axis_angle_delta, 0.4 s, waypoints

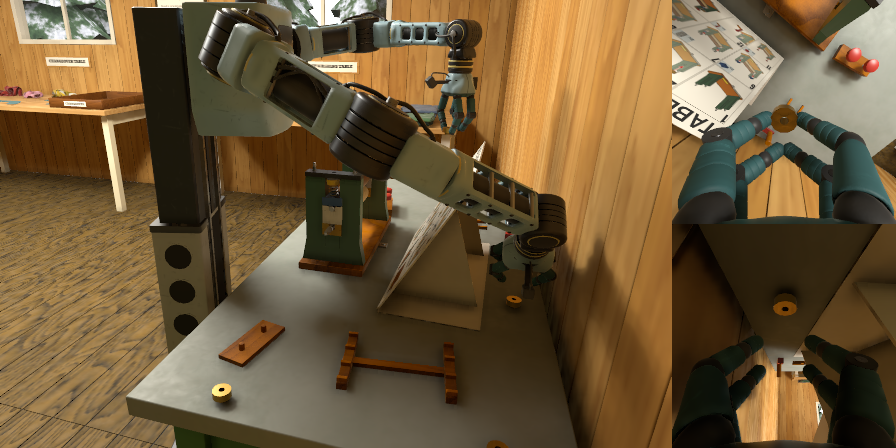R 582 -172 75, 17 68 -71, -97 23 -1, 42, tips 19 -29 131, 19 29 131, -19 29 131, -19 -29 131. L 520 216 286, 0 0 -100, -34 94 0, 20, tips 18 18 130, 19 -18 131, -19 -7 127, -19 6 127. Base. Camera 245 -998 481, -2 93 -36, 100 2 1

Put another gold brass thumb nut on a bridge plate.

right position: -0.1 -0.1 -4.8; rotation: 0.20 -0.03 -0.98 1.7; gripper: 4.3; thumb: 0.0 -0.1 0.0; index: 0.0 0.0 0.0; ring: 0.0 0.0 0.0
left position: 0.0 0.0 0.0; rotation: -0.94 0.34 -0.07 0.1; gripper: 0.6; thumb: 0.0 -1.3 -0.4; index: 0.0 2.0 -0.8; middle: 0.0 0.6 -0.3; ring: 0.0 -0.6 -0.3
base: 0.0 0.0 0.0
